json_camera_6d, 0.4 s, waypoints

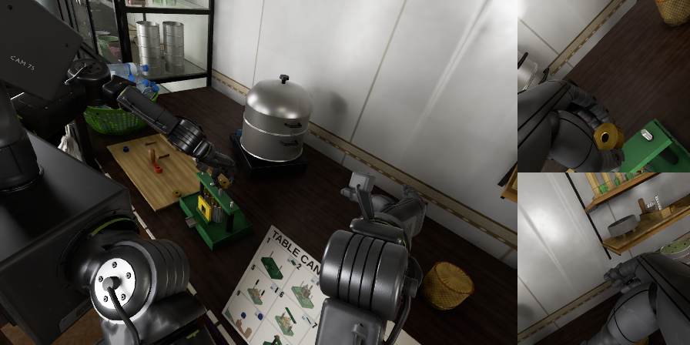R 189 31 436, -6 -30 95, 100 0 6, 81, tips 13 -10 103, 18 89 104, 3 90 105, -11 90 102, -24 88 86. L -102 34 828, -5 81 59, -84 28 -46, 23, tips 13 -21 104, 20 -56 105, 5 -57 105, -9 -35 47, -18 -35 43. Base. Camera 752, 14 -79 -59
{"right": {"position": [0.189, 0.031, 0.436], "rotation": [0.022, -0.953, -0.301, 0.998, 0.004, 0.060], "gripper": 0.081, "thumb": [0.013, -0.010, 0.103], "index": [0.018, 0.089, 0.104], "middle": [0.003, 0.090, 0.105], "ring": [-0.011, 0.090, 0.102], "little": [-0.024, 0.088, 0.086]}, "left": {"position": [-0.102, 0.034, 0.828], "rotation": [0.535, 0.521, -0.665, -0.843, 0.283, -0.457], "gripper": 0.023, "thumb": [0.013, -0.021, 0.104], "index": [0.020, -0.056, 0.105], "middle": [0.005, -0.057, 0.105], "ring": [-0.009, -0.035, 0.047], "little": [-0.018, -0.035, 0.043]}, "base": [0.000, 0.000, 0.000]}

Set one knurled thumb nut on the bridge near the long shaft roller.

{"right": {"position": [0.188, 0.031, 0.436], "rotation": [0.020, -0.953, -0.302, 0.998, 0.002, 0.060], "gripper": 0.081, "thumb": [0.013, -0.010, 0.103], "index": [0.018, 0.089, 0.104], "middle": [0.003, 0.090, 0.105], "ring": [-0.011, 0.090, 0.102], "little": [-0.024, 0.088, 0.086]}, "left": {"position": [-0.078, 0.072, 0.840], "rotation": [0.528, 0.574, -0.626, -0.836, 0.219, -0.504], "gripper": 0.008, "thumb": [0.015, -0.035, 0.101], "index": [0.019, -0.048, 0.104], "middle": [0.005, -0.049, 0.102], "ring": [-0.009, -0.035, 0.047], "little": [-0.018, -0.035, 0.043]}, "base": [0.000, 0.000, 0.000]}
